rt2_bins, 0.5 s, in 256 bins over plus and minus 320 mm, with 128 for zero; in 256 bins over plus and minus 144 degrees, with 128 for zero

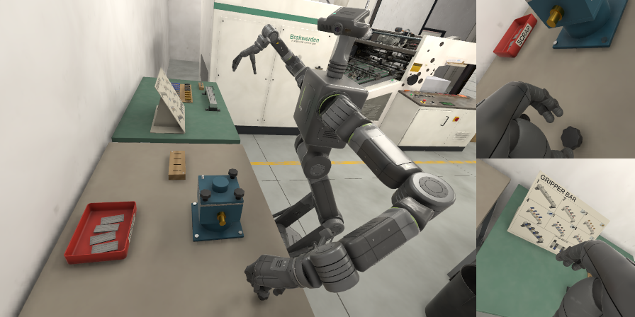R 330 -384 366, 0 0 -100, 100 0 0, 96, tips 15 -12 123, 21 106 124, 4 106 125, -13 107 122, -28 104 102. L 232 627 61, 1 0 -100, -90 43 0, 43, tips 15 -18 125, 24 -76 126, 6 -76 125, -10 -40 66, -22 -39 59. Base. Camera 373 945 641, -5 -84 -54, -99 -2 13

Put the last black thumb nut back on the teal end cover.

0 128 128 128 128 128 128 0 128 128 128 128 128 128 128 128 128 128 128 128 128 128 128 128 128 123 128 128 128 141 128 128 128 128 128 128 128 128 128 128 128 128 128 128 128 128 128 128
